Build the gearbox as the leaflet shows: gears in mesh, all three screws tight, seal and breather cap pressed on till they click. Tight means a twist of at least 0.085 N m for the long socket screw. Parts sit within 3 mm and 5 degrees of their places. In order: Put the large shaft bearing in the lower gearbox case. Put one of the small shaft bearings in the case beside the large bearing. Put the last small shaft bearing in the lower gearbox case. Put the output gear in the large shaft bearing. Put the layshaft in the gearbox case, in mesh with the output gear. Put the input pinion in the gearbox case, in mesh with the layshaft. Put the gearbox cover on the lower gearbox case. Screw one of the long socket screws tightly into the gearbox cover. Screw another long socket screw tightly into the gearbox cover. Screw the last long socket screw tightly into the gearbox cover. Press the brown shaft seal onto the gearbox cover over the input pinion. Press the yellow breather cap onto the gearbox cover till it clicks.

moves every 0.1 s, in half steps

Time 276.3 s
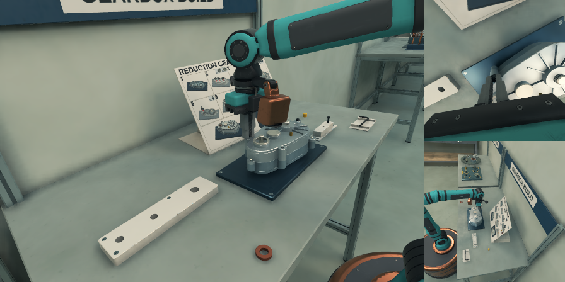C526 R518577408500600500586500551009

R501498498500612500500
R501498498500636500500
R500498500500646500500
R500498500502648501500
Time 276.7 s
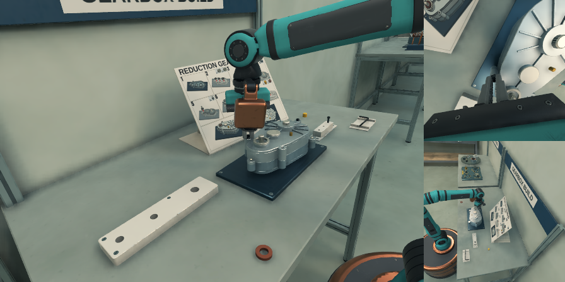C526 R518577408501600500599499488009

R500498500502650501500
R501498498502650501500
R501498498501650503500
R501498498501648503500
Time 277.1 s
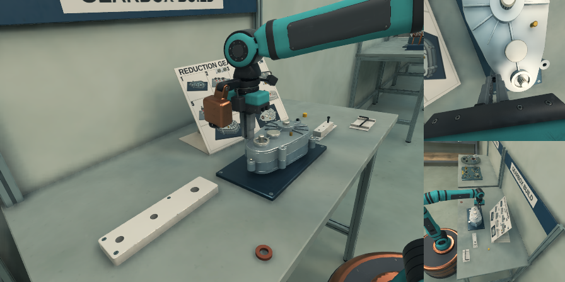C526 R518577408501600500560499420009

R501498498502648501500
R501498498502648501500
R501498498502650501500
R501498498502650501500
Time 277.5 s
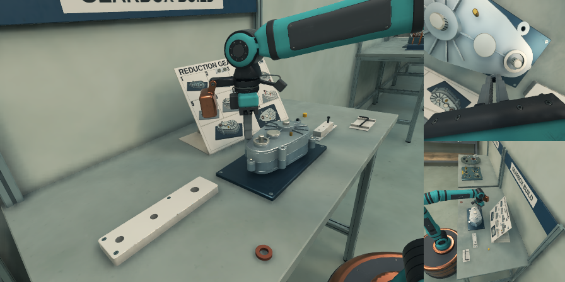C526 R518577408500600500485500401009

R501498498502650501500
R501496498500650500500
R501496498500648500500
R501496498500648500500
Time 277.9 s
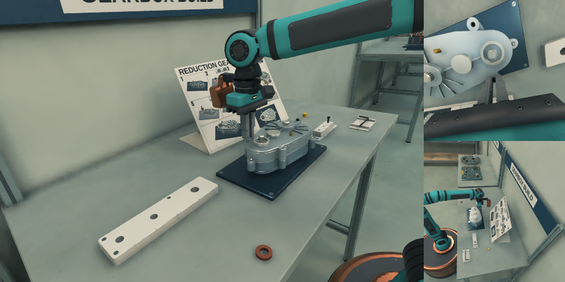C526 R518577408500600500418500443009

R501496498500648500500
R501496498500650500500
R499496497500650500500
R499496497500650500500
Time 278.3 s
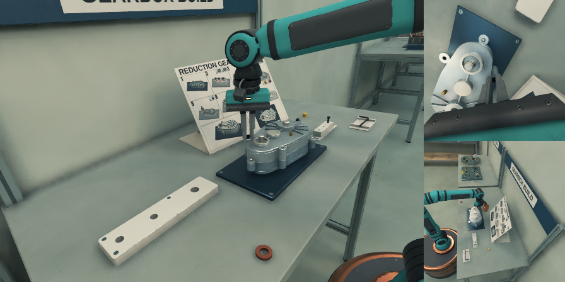C526 R518577408500600500402500520009

R499496497500650500500
R499496497500648500500
R499496497500648500500
R499496497500648500500
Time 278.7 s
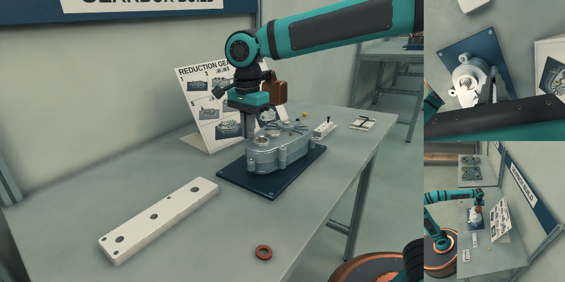C526 R518577408500600500446500584009

R499496497500622500500
R499496497500578500500
hold
R499496497499512502500
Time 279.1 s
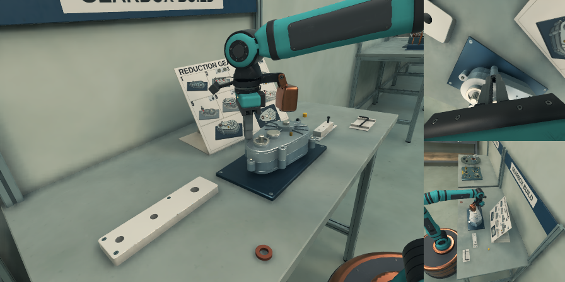C526 R519577408501600501496500600009

hold
hold
R501498498500500500500
hold
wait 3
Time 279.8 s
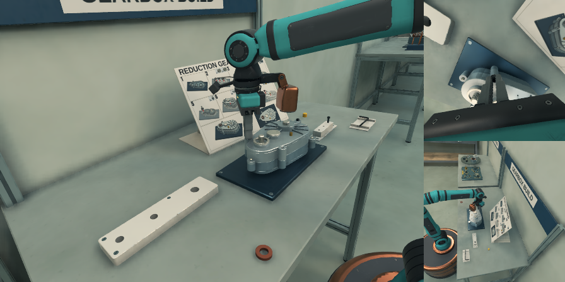C526 R519577408501600500498500600009

R501498498500500500500
hold
hold
hold
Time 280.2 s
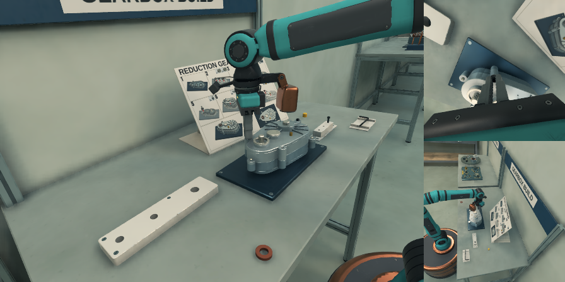C526 R518577408501600500498500600009

R501498498500500500515
R501498498500500500507
hold
hold
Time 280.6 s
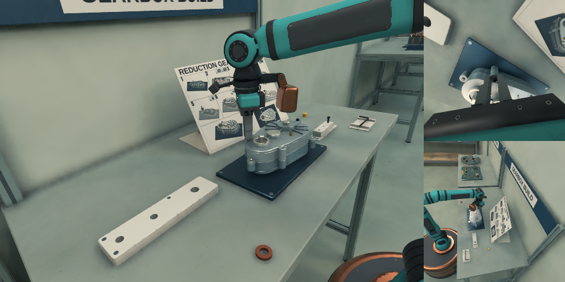C526 R518577408501600500498500600016

R503498499499486502500
R501496498499450502500
R500496500499410502500
R500496500500378500500
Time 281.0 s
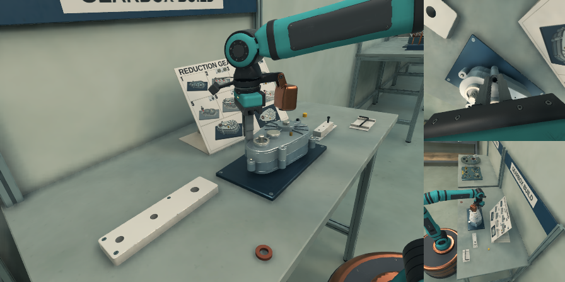C526 R518577408500600500479500598016

R500498500500362500500
R501498498500354500500
R501498498500352500500
R501498498500350500500
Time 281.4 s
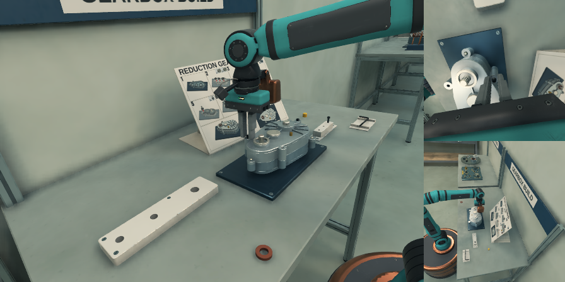C526 R518577408500600500418500557016

R503498499500350500500
R503498499499350502500
R503496499499350502500
R503496499499352502500
